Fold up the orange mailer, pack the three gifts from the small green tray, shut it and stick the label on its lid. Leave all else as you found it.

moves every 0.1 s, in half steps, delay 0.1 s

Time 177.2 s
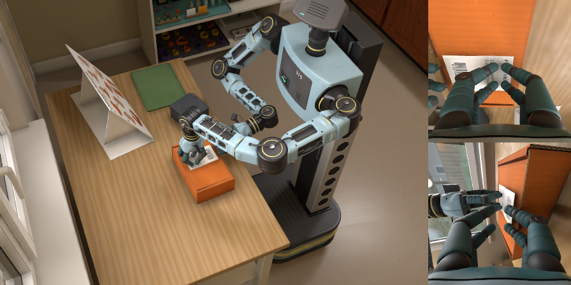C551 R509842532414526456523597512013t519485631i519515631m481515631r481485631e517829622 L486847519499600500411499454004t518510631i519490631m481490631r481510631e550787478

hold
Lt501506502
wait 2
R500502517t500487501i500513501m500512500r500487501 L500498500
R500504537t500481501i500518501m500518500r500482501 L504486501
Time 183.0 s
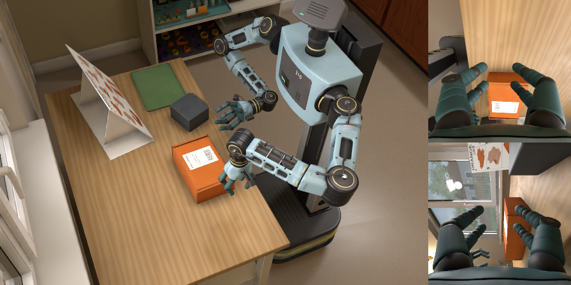C551 R512845568411500454500600500050t519467631i519533631m481533631r481467631e519820652 L524826477500600500411500454040t519528631i519472631m481472631r481528631e593778445

hold
hold
hold
hold
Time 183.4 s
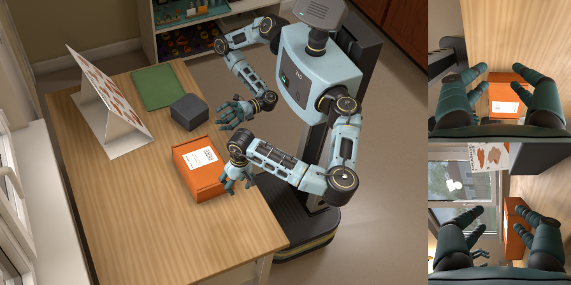C551 R512845568411500454500600500050t519467631i519533631m481533631r481467631e519820652 L524826477500600500411500454040t519528631i519472631m481472631r481528631e593778445

hold
hold
hold
hold
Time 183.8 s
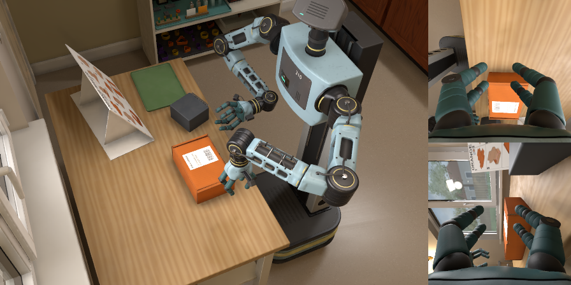C551 R512845568411500454500600500050t519467631i519533631m481533631r481467631e519820652 L524826477500600500411500454040t519528631i519472631m481472631r481528631e593778445

done
